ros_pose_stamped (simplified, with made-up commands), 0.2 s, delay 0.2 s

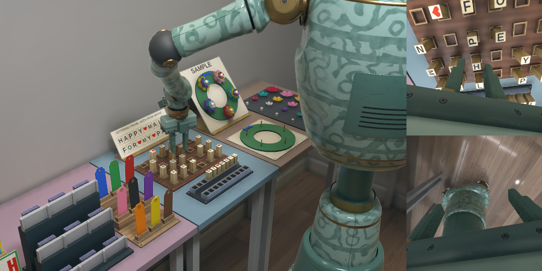R 379 -161 86, 0 0 -100, 0 -100 0, 110. L 215 532 74, 0 -1 -100, 54 -84 0, 32. Base. Camera -1210 314 924, 87 8 -49, 10 -99 1
right_pose: {position: {x: 0.3786, y: -0.1611, z: 0.0855}, orientation: {x: -1.000, y: 0.000, z: 0.000, w: 0.000}}
right_gripper: {position: 0.1100}
left_pose: {position: {x: 0.2149, y: 0.5316, z: 0.0745}, orientation: {x: 0.960, y: 0.281, z: -0.002, w: 0.003}}
left_gripper: {position: 0.0317}
base: {forward: 0.0000, left: 0.0000, turn_left: 0.000}

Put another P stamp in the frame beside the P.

right_pose: {position: {x: 0.3787, y: -0.1611, z: 0.0854}, orientation: {x: -1.000, y: 0.000, z: 0.000, w: 0.000}}
left_pose: {position: {x: 0.2378, y: 0.5599, z: 0.0518}, orientation: {x: 0.891, y: 0.453, z: -0.001, w: 0.002}}
